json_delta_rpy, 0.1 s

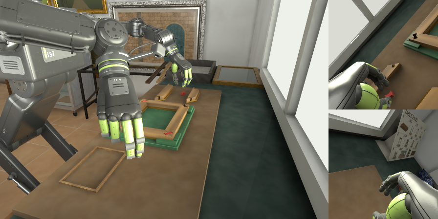R 553 -332 130, 0 0 -100, 58 -82 0, 43, tips 15 17 124, 24 76 125, 6 76 125, -10 41 66, -21 39 60. L 514 260 78, -1 0 -100, -95 30 1, 19, tips 15 -30 124, 24 -64 125, 6 -64 125, -10 -40 66, -21 -39 59. Base. Camera 728 -652 368, -28 87 -41, 95 31 0

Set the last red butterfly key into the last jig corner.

{"right": {"position": {"x": 0.0, "y": 0.3, "z": 0.1}}, "left": {"position": {"x": 2.4, "y": 2.8, "z": -7.2}, "rotation": {"roll": 0.1, "pitch": -0.2, "yaw": 0.8}}}
